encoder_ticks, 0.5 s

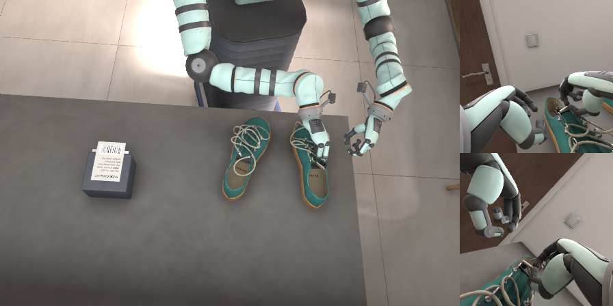R joints 61 15 -56 83 16 -88 105, 622 25 104, 50 4 -86, 86 -8 50, 0, tips 15 32 90, 16 43 91, 6 37 53. L joints 40 27 -15 87 73 -56 35, 616 101 119, 11 -68 -73, -95 14 -28, 7, tips 14 -25 90, 15 -54 92, 6 -37 62. Torso joints 250. Base. Camera 917 -356 1014, -36 14 -92, 23 97 6
2747,2223,1409,2988,2227,1047,3246,0,15,32,90,16,43,91,6,37,53,2503,2356,1877,3037,2882,1407,2446,7,14,-25,90,15,-54,92,6,-37,62,250,0,0,2048

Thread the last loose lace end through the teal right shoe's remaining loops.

2747,2228,1381,2983,2184,1057,3244,0,15,38,87,17,37,87,6,37,53,2638,2344,1800,2880,2957,1275,2534,7,14,-25,90,15,-54,92,6,-36,61,250,0,0,2048
